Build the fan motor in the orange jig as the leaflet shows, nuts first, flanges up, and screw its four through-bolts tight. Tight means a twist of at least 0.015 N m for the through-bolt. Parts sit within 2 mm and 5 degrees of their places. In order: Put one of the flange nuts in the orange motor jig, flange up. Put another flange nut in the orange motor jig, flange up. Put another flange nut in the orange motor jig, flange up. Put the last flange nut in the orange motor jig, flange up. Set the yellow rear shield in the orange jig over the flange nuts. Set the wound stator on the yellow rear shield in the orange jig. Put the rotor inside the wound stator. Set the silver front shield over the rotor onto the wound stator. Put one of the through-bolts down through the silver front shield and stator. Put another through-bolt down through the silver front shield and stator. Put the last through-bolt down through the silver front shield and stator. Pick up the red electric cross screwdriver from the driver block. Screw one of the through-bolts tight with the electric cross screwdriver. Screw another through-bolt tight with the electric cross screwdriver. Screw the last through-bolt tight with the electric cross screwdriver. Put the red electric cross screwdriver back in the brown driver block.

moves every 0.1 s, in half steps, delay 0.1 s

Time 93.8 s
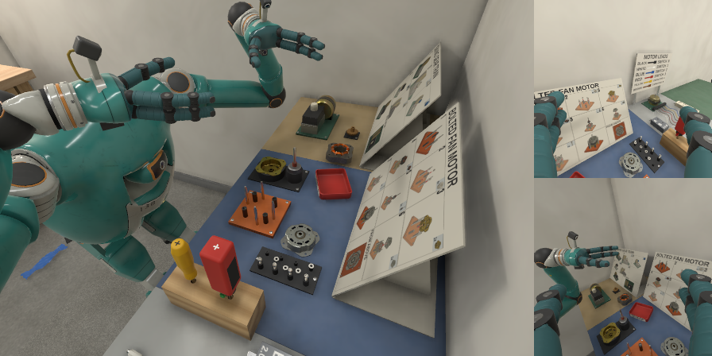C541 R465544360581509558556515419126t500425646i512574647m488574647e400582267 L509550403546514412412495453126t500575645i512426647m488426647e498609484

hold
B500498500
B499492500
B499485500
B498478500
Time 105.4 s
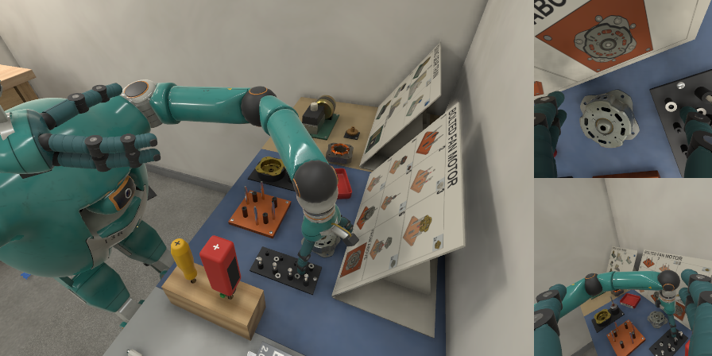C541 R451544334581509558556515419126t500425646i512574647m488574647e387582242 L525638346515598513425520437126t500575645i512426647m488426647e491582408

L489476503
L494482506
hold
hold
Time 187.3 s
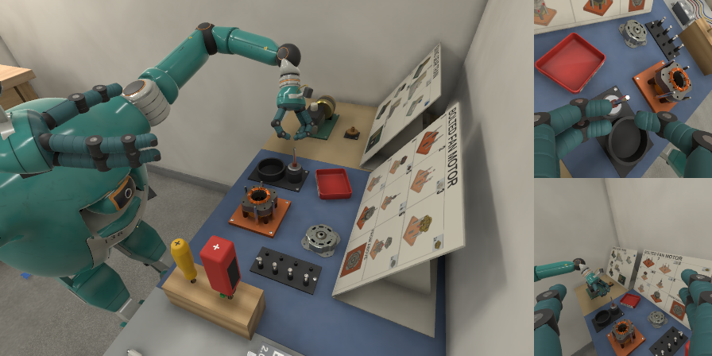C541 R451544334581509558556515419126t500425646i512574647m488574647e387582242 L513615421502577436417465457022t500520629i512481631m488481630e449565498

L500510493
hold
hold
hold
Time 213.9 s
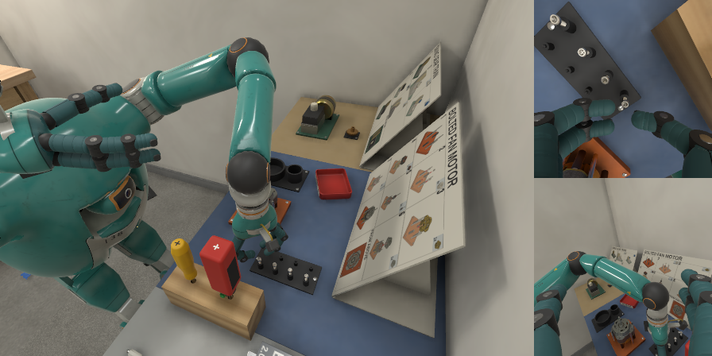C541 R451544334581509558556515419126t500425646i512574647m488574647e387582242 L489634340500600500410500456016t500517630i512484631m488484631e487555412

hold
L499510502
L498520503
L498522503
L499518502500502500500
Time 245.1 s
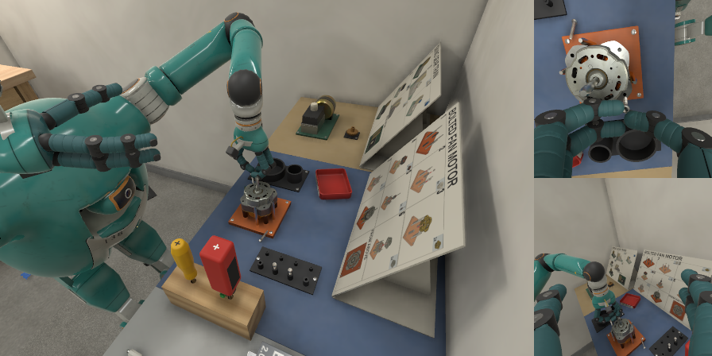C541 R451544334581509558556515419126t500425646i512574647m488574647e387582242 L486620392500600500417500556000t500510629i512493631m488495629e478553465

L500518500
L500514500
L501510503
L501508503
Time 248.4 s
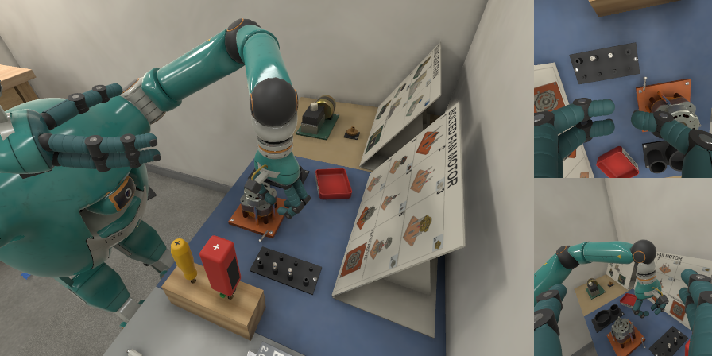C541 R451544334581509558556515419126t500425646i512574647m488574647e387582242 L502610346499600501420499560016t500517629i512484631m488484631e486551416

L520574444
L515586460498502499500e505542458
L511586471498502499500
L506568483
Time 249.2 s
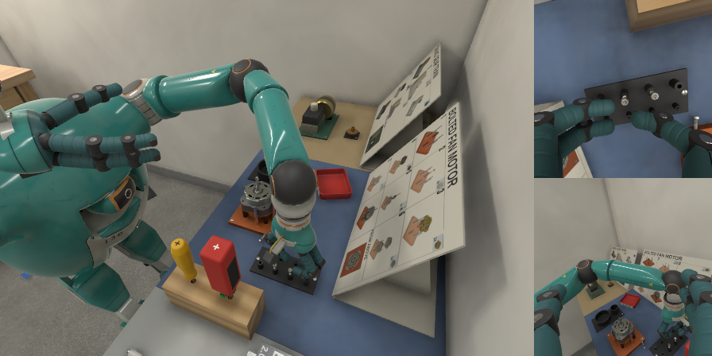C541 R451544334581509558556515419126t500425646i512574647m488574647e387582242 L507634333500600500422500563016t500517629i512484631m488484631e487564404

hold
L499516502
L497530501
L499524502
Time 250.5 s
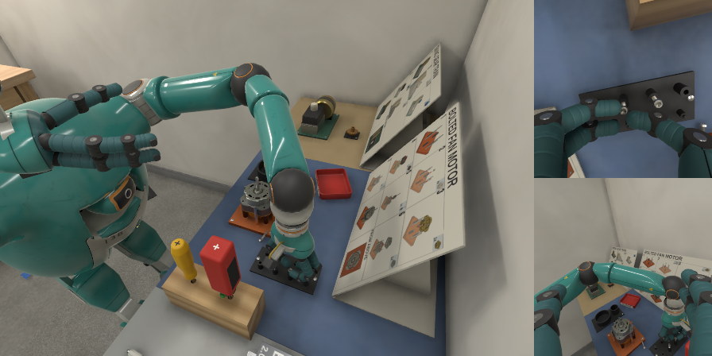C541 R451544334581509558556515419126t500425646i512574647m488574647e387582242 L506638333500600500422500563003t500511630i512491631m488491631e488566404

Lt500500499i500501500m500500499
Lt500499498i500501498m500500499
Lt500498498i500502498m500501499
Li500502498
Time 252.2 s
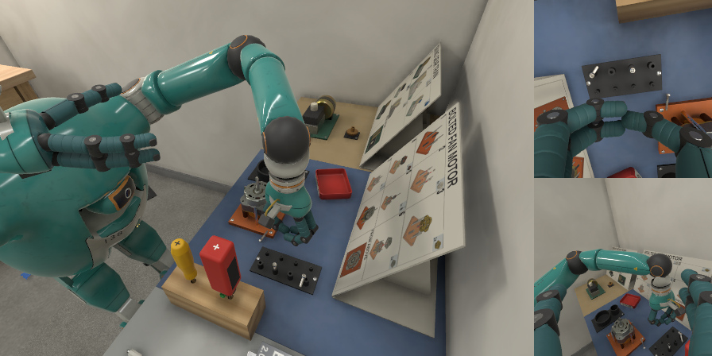C541 R451544334581509558556515419126t500425646i512574647m488574647e387582242 L504619346501600499417501556000t500507628i512496629m488495630e487553419

L494496543502494501500t500499500m500502500
hold
Li500501500
Lt500498499
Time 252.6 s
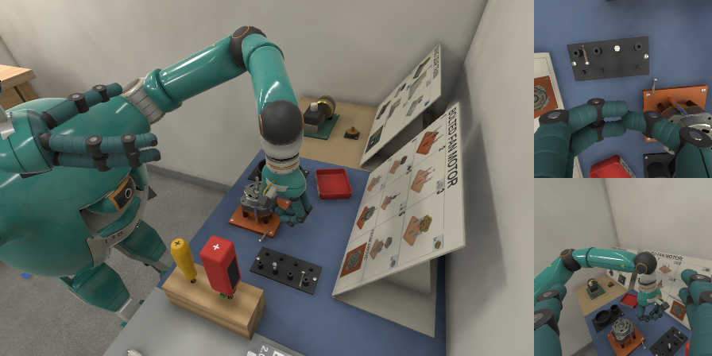C541 R451544334581509558556515419126t500425646i512574647m488574647e387582242 L504618352501600500415500553000t500507628i512496629m488496630e487553425

hold
L499498494t500499500m500499500
L489492472500502500500t500503501i500497501m500497501
L479488447500504500500t500507501i500491501m500491501
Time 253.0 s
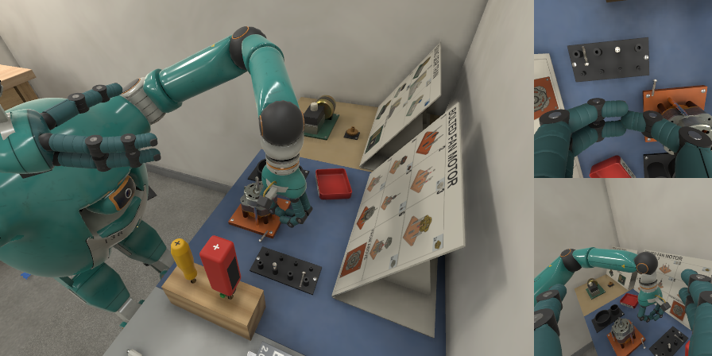C541 R451544334581509558556515419126t500425646i512574647m488574647e387582242 L503618351500600500416500554000t500507628i512497630m488496630e487553424

L476494433500504500500t500510502i500488501m500489501
L476508436t500508500
L485532463m500494500
L496552488e504518486
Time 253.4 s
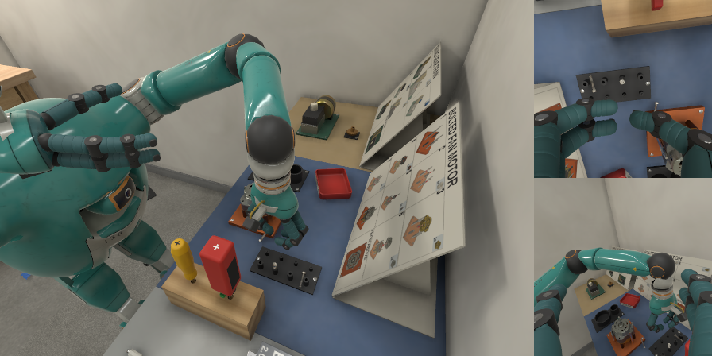C541 R451544334581509558556515419126t500425646i512574647m488574647e387582242 L498619337500600500417500555014t500517629i512485631m488485631e486554411

L500560500
L500558500
L500550500
L500538500
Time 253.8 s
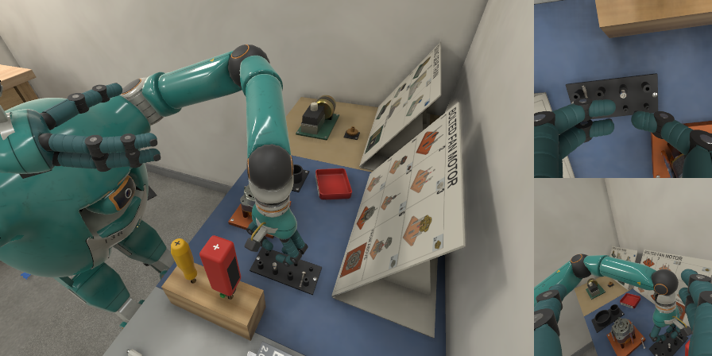C541 R451544334581509558556515419126t500425646i512574647m488574647e387582242 L498632337500600500417500555016t500517629i512484631m488484631e488559410

L500520500
hold
hold
L498510499499502502500
L498520499
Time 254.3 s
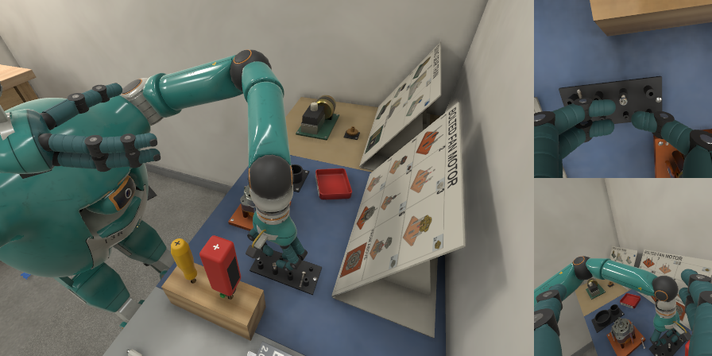C541 R451544334581509558556515419126t500425646i512574647m488574647e387582242 L498634337500600500417500556016t500517629i512484631m488484631e488561410

L499522497
L501516498
L500510500
hold
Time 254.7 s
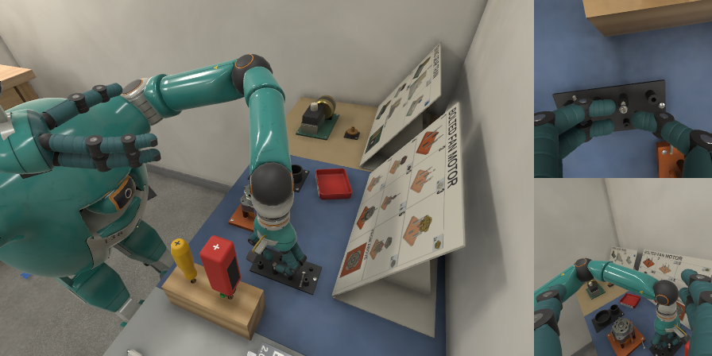C541 R451544334581509558556515419126t500425646i512574647m488574647e387582242 L498638337499600500417500556016t500517629i512484631m488484631e489563409

hold
hold
Lt500494501i500505500m500505500
L502500501
Lt500495500i500505500m500505500
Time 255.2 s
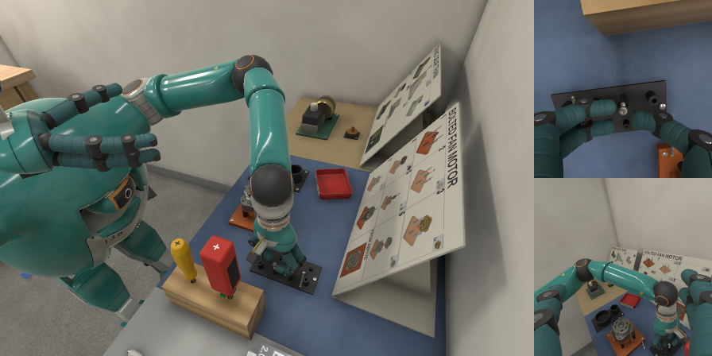C541 R451544334581509558556515419126t500425646i512574647m488574647e387582242 L498639337500600500417500556009t500513630i512487631m488487631e489563409

Lt500496500i500505500m500505500
Lt500497500i500505500m500505500
Lt500497500i500505500m500505500
Lt500501499i500501499
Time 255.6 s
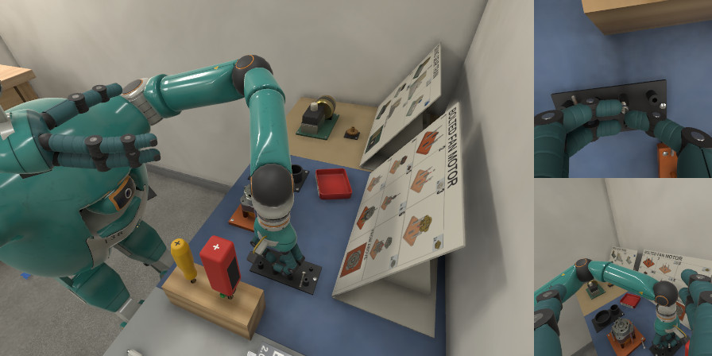C541 R451544334581509558556515419126t500425646i512574647m488574647e387582242 L498639337500600500417500556001t500510630i512491632m488492631e489563409

Lt500499498i500502498m500501499
Lt500498497i500503497m500501498
Lt500497498i500502498
Lt500497499i500503499m500501499
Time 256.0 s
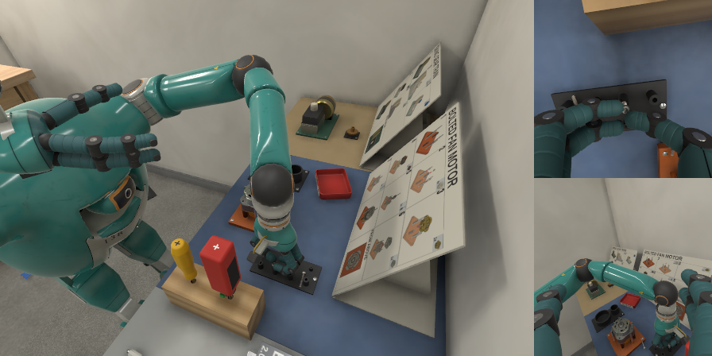C541 R451544334581509558556515419126t500425646i512574647m488574647e387582242 L498639337500600500417500556000t500510629i512492630m488494629e489563409

hold
hold
hold
L501490498
L500480500
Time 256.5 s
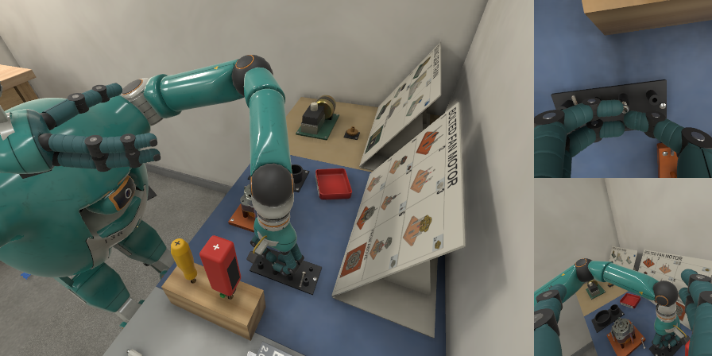C541 R451544334581509558556515419126t500425646i512574647m488574647e387582242 L498638337499600500417500556000t500510629i512492631m488495629e489563409

L500484500
L500494500
hold
hold
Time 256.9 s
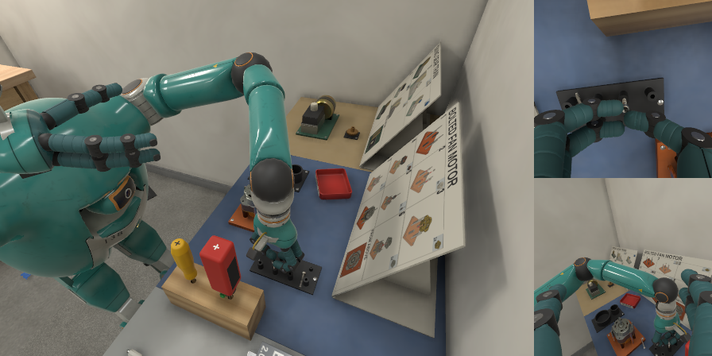C541 R451544334581509558556515419126t500425646i512574647m488574647e387582242 L498636337500600500417500556000t500510629i512492631m488495629e488562409

L497478508
L496458521e495468523
L493450552
L490456581
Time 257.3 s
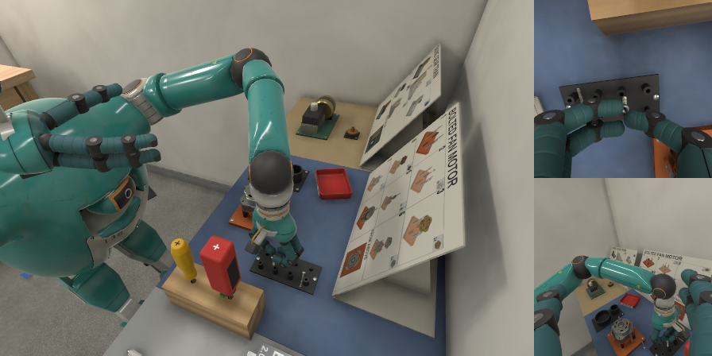C541 R451544334581509558556515419126t500425646i512574647m488574647e387582242 L498631339500600500417500556000t500510629i512492631m488495629e488559412

L488458596
L486458598
L486458598
L486464590e480480589
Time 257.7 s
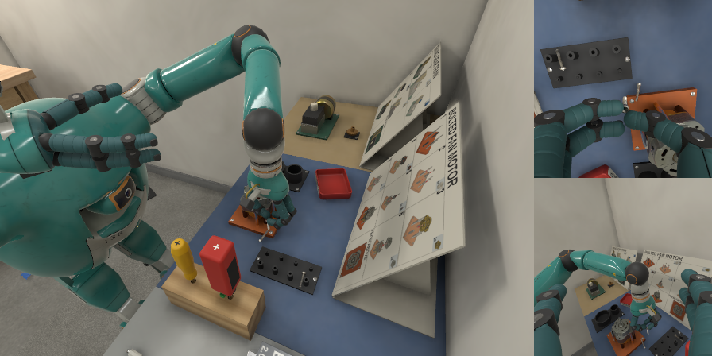C541 R451544334581509558557515419126t500425646i512574647m488574647e387582242 L495622358500600499417501556000t500510629i512492631m488495629e487553432

L490488565
L495514535
L499518513
hold
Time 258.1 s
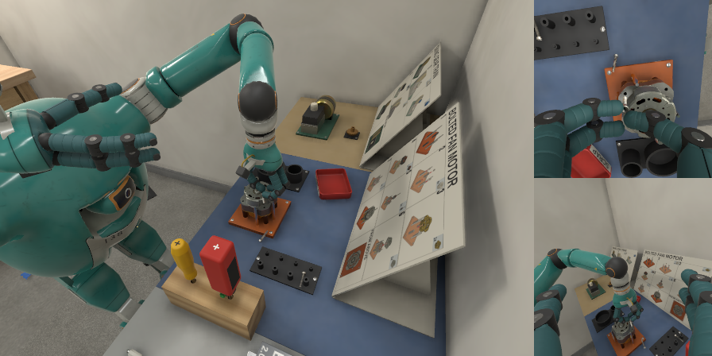C541 R451544334581509558556515419126t500425646i512574647m488574647e387582242 L493620372500600499417500556000t500510629i512492631m488495629e485551446

hold
hold
L500508496
L499514494
L499510497
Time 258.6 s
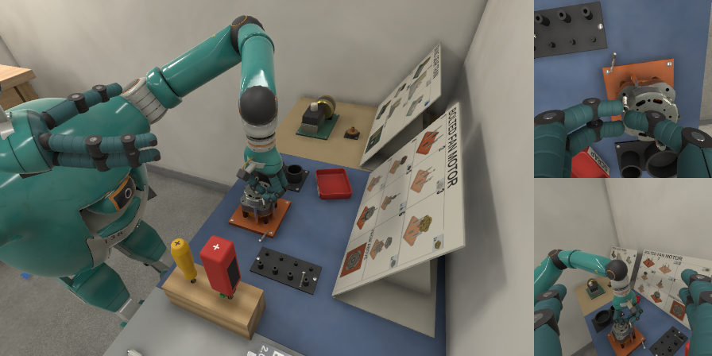C541 R451544334581509558556515419126t500425646i512574647m488574647e387582242 L493621372500600500417500556000t500510629i512492631m488495629e485552445

L500504500
hold
hold
L500504500
L500510500
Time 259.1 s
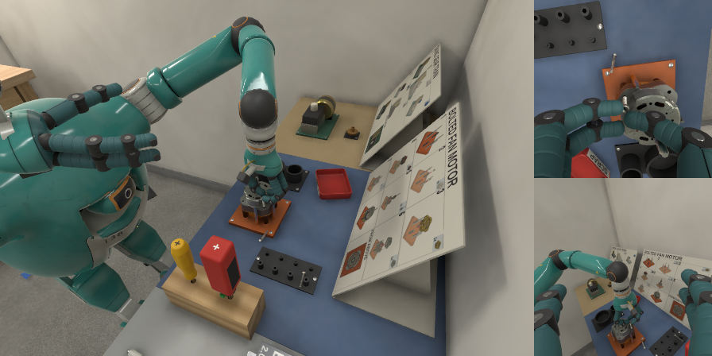C541 R451544334581509558556515419126t500425646i512574647m488574647e387582242 L493622372500600500417500556000t500510629i512492631m488495629e485552445

L502512501
L501510503
L499506502
L500502500
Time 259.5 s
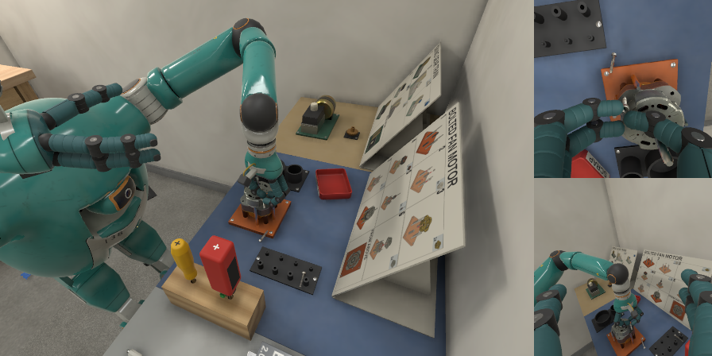C541 R451544334581509558556515419126t500425646i512574647m488574647e387582242 L493624372500600500417500556000t500510629i512492631m488495629e486553446

hold
hold
L500502500t500498499
Lt500499500i500501500
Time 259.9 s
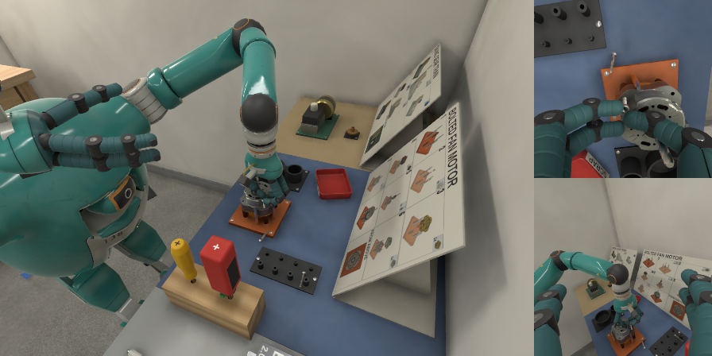C541 R451544334581509558556515419126t500425646i512574647m488574647e387582242 L493624372500600500417500556000t500510629i512492631m488495629e486553445

Lt500501500i500499500m500499500
Lt500502500i500498500m500498500
Lt500504500i500496500m500496500
Lt500505500i500495500m500495500
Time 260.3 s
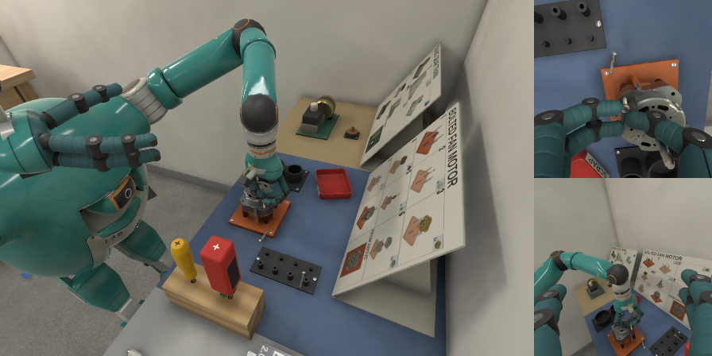C541 R451544334581509558556515419126t500425646i512574647m488574647e387582242 L493625372500600500417500556002t500511629i512491631m488494629e486553445

Lt500506500i500494500m500492501
Lt500504500m500493501
Lm500495501
hold
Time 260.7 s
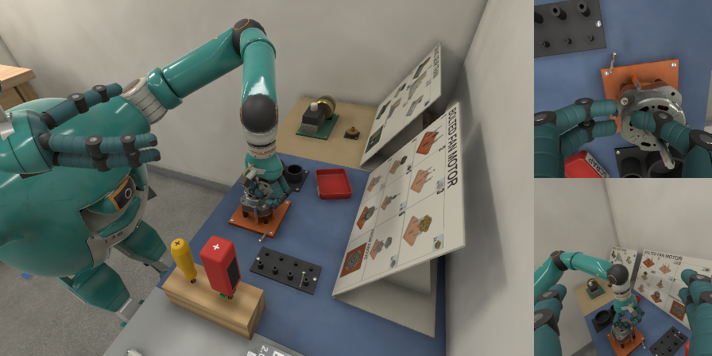C541 R451544334581509558556515419126t500425646i512574647m488574647e387582242 L493625372500600500417500556015t500517629i512485631m488485630e486553445

L500498500t500503500i500497500m500496501
L500484500t500511501i500489499m500488500
L500468500t500518503i500481504m500481505
L500456500t500519508i500481508m500481508
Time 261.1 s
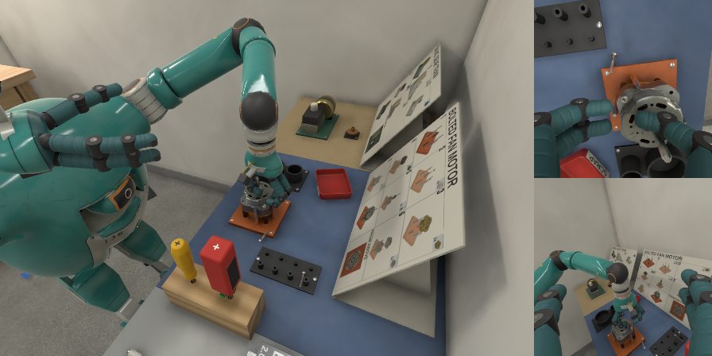C541 R451544334581509558556515419126t500425646i512574647m488574647e387582242 L493621372500600500417500556034t500526631i512476631m488475631e485552446

L501452498i500486507e490478501
L501462487498502496500
L502484471495504490500
L503514457489508484500
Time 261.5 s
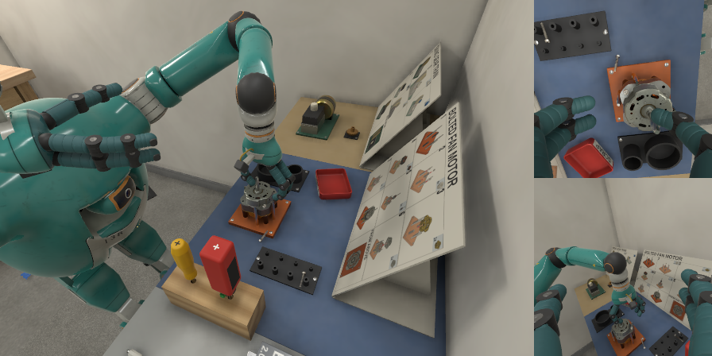C541 R451544334581509558556515419126t500425646i512574647m488574647e387582242 L493614370502600498418503557060t500539637i512462638m488463638e484549446

L504540448484514481500m500499500
L505552447482514479500
L505552447483514478500
L502550454482512479500e509514482
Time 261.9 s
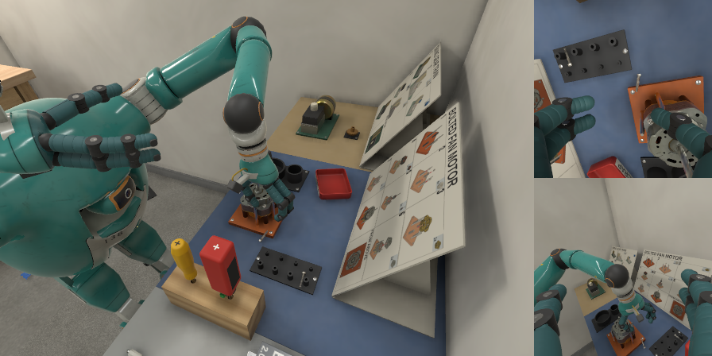C541 R451544334581509558556515419126t500425646i512574647m488574647e387582242 L495623358517597485426523563060t500539638i512462638m488462638e486552439

L501546465484512483500
L501536479490508489500
L501528494
L500516500498500499500
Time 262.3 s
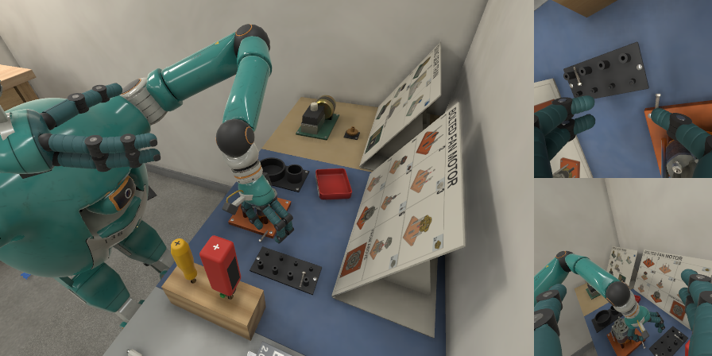C541 R451544334581509558556515419126t500425646i512574647m488574647e387582242 L495631352524594477432533565060t500539638i512462638m488462638e488555437

L500506500498500499500
L500500500
hold
L500502500
L502518497
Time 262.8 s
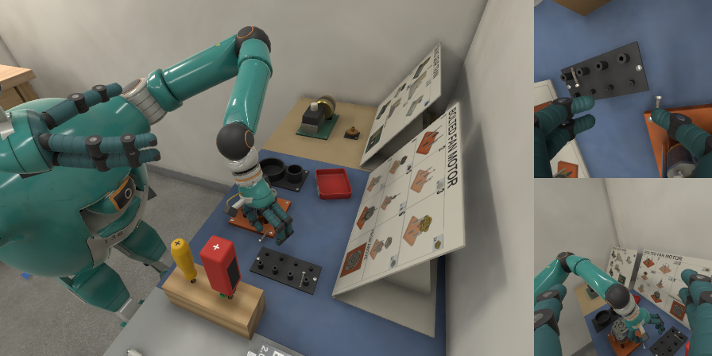C541 R451544334581509558556515419126t500425646i512574647m488574647e387582242 L495632352525594476432534565060t500539638i512462638m488462638e488556437

L501536494
L500536496
L499526497
L496514495
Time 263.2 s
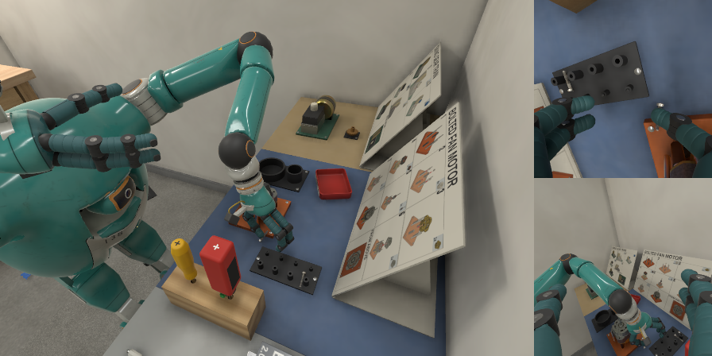C541 R451544334581509558556515419126t500425646i512574647m488574647e387582242 L496638351525594476432534565060t500539638i512462638m488462638e489559435

L491506492
L489504491
L487504490
L489504488
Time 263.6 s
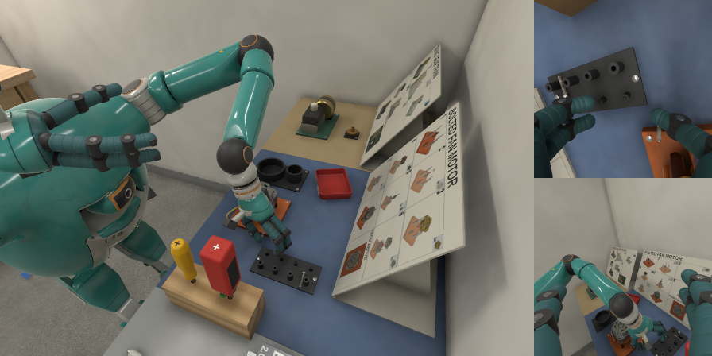C541 R451544334581509558556515419126t500425646i512574647m488574647e387582242 L494640350525594476432534565059t500538637i512462638m488462638e490560433

L485504486
L483502485t500501500
L483500485e498492480
L482498484
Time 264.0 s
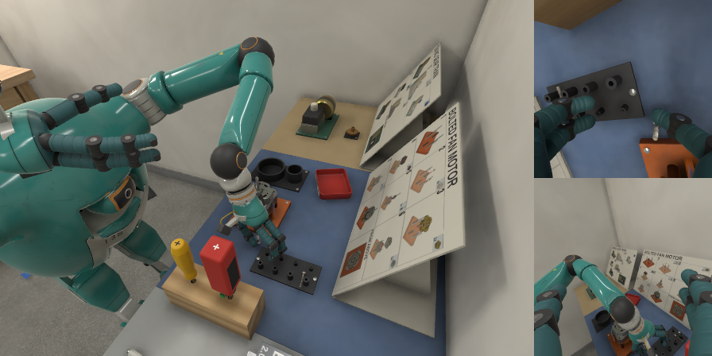C541 R451544334581509558556515419126t500425646i512574647m488574647e387582242 L490640347525594476432534565060t500539638i512462638m488462638e490559429

L483498485
L489500491
hold
hold
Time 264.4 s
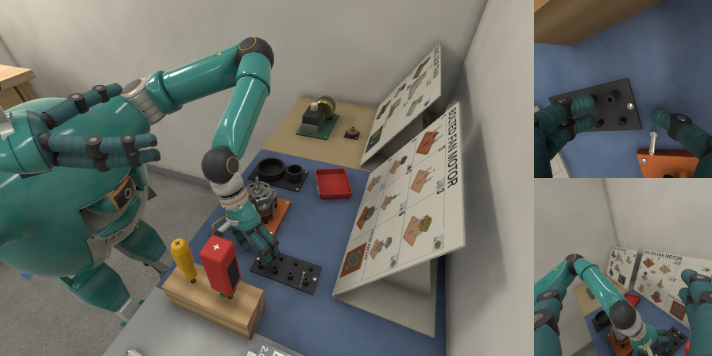C541 R451544334581509558556515419126t500425646i512574647m488574647e387582242 L488640344525594476432534565060t500539637i512462638m488462638e490559426

L506492518
L512486538
L516486546
L521492542
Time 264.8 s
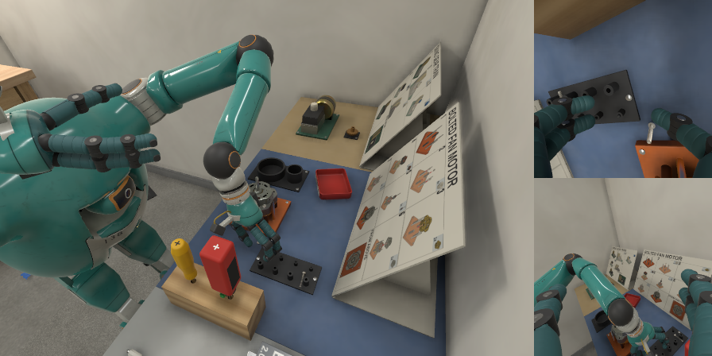C541 R451544334581509558556515419126t500425646i512574647m488574647e387582242 L489639348525594476432534565060t500539637i512462638m488462638e489558430

L527500524
L529506506
L524510496
L515510491
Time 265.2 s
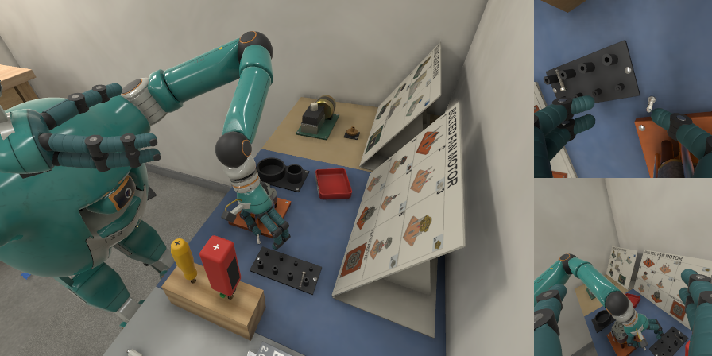C541 R451544334581509558556515419126t500425646i512574647m488574647e387582242 L494638354525594476432534565060t500539637i512462638m488462638e489559437

L503510488
L495508490
L490508489
L489506488
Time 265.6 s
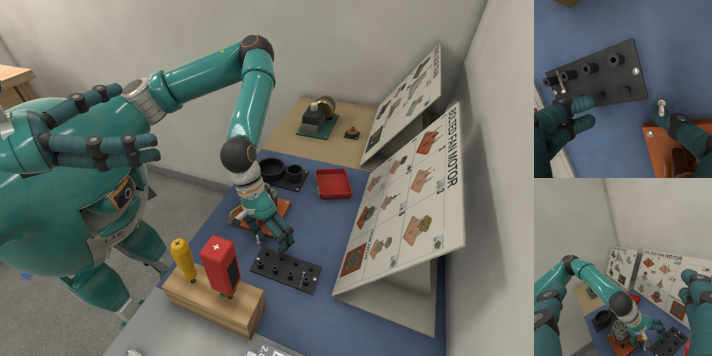C541 R451544334581509558556515419126t500425646i512574647m488574647e387582242 L495640351525594476432534565060t500539637i512462638m488462638e490560434

L487504487e499492483
L487502487e499494483
L483500485e501498484
L483500485e501498484
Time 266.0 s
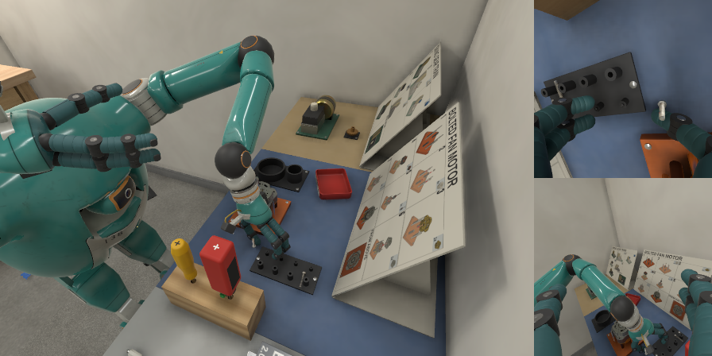C541 R451544334581509558556515419126t500425646i512574647m488574647e387582242 L493641349525594476432534565060t500539637i512462638m488462638e490560431

L484500483
L485500486
L491500492
L495500497
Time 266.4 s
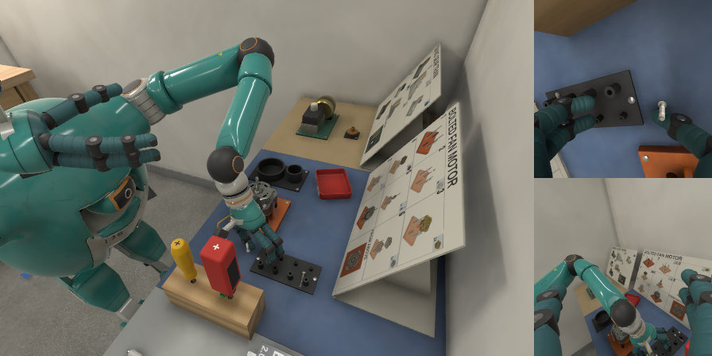C541 R451544334581509558556515419126t500425646i512574647m488574647e387582242 L489641345525594476432534565060t500539637i512462638m488462638e490560427

hold
L500500500
hold
L503498499
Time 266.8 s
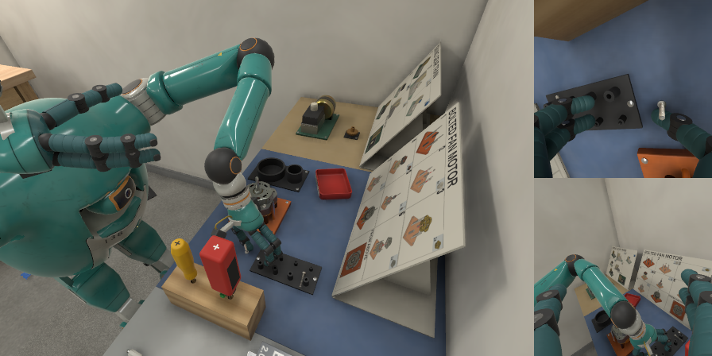C541 R451544334581509558556515419126t500425646i512574647m488574647e387582242 L489641345525594476432534565060t500539637i512462638m488462638e490560427

L506492499
L508484498
L506480499
L498482499
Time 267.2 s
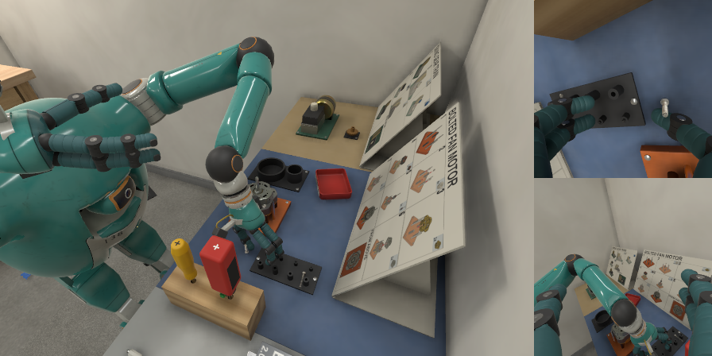C541 R451544334581509558556515419126t500425646i512574647m488574647e387582242 L490639345525594476432534565060t500539637i512462638m488462638e490558428

L493490496
L490496494
L487500494
L487500494
